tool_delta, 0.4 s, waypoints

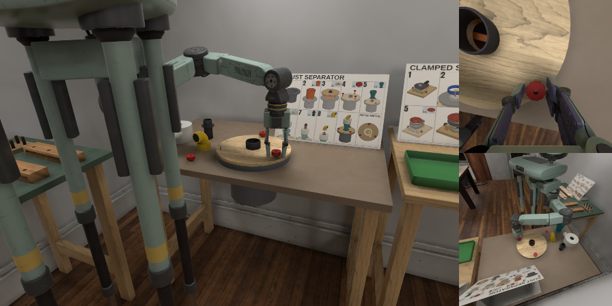R 145 380 885, 0 100 1, 98 1 -17, 40. Base. Camera 437, -2 40 92, 100 5 0

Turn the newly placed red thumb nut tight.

R500500500500500498486 B500500500
